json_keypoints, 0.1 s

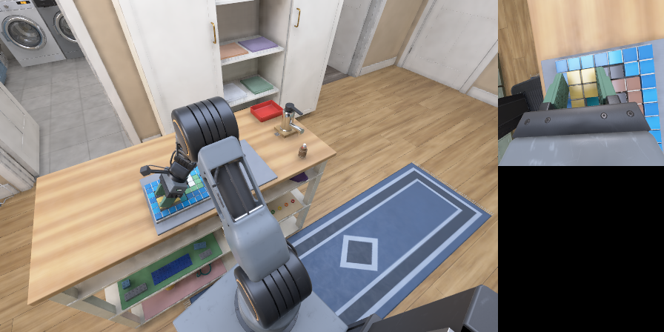R 527 44 867, 13 64 -75, 98 -20 0, 47. Base. Camera -1 114 1514, 50 -45 -74, -67 -74 0
{"arm": {"points": [511.4, -33.3, 957.1, 494.0, 50.5, 866.5, 560.0, 37.3, 866.7]}, "base": [0.0, 0.0, 0.000]}

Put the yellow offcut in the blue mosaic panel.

{"arm": {"points": [511.3, -33.3, 955.2, 498.9, 49.6, 864.7, 555.0, 38.3, 864.8]}}
